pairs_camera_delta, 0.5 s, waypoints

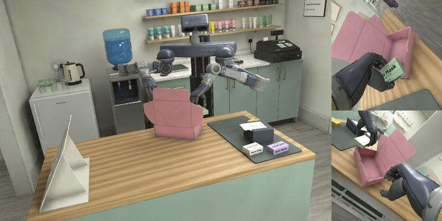R -66 -70 1668, 16 97 16, 37 9 -93, 35, tips 15 22 124, 21 72 125, 4 72 126, -12 72 122, -27 74 109. L 187 -12 1564, 14 97 20, 93 -20 30, 53, tips 16 -13 124, 21 -81 125, 4 -81 125, -13 -81 121, -27 -79 109. Base. Camera 1555, -8 -93 -35

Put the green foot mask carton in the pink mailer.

R: position x=+0 y=+0 z=+0 thumb thumb_x=+0 thumb_y=+0 thumb_z=+0 index index_x=+0 index_y=+0 index_z=+1 little little_x=+0 little_y=+1 little_z=-1 | L: position x=-78 y=+8 z=+6 rotation rx=+1.4 ry=+18.9 rz=+7.3 grip=-15 thumb thumb_x=-1 thumb_y=-18 thumb_z=-3 index index_x=+0 index_y=+10 index_z=-1 middle middle_x=+0 middle_y=+3 middle_z=-1 ring ring_x=+0 ring_y=+3 ring_z=+0 little little_x=+0 little_y=+0 little_z=+0 | base forward=+0 left=+0 turn_left=+0.0
